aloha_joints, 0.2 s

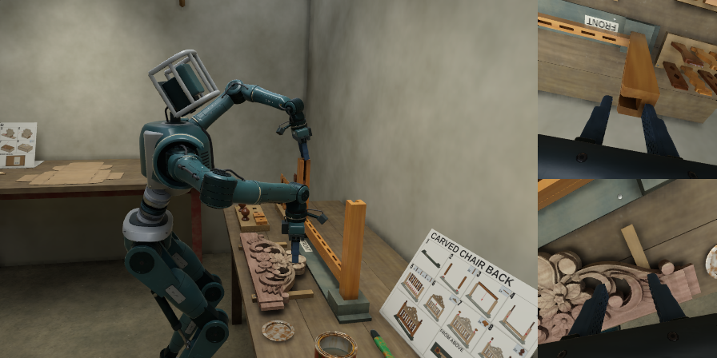R joints 91 75 -105 110 -95 77 47, 400 -370 840, 1 0 -100, -20 -98 0, 50. L joints 132 13 -126 79 -57 69 52, 546 66 1068, 26 0 -97, 0 100 0, 38. Torso joints 342. Base. Camera 84 -1513 1419, 19 95 -27, 98 -19 2
[2.298, 0.220, -2.192, 1.385, -0.991, 1.212, 0.905, 0.34, 1.597, 1.311, -1.829, 1.923, -1.649, 1.344, 0.819, 0.45, 0.342, 0.000, 0.000, 0.000]

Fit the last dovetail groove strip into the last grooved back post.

[2.302, 0.220, -2.188, 1.379, -0.987, 1.220, 0.902, 0.45, 1.597, 1.311, -1.829, 1.923, -1.649, 1.343, 0.818, 0.45, 0.343, 0.000, 0.000, 0.000]
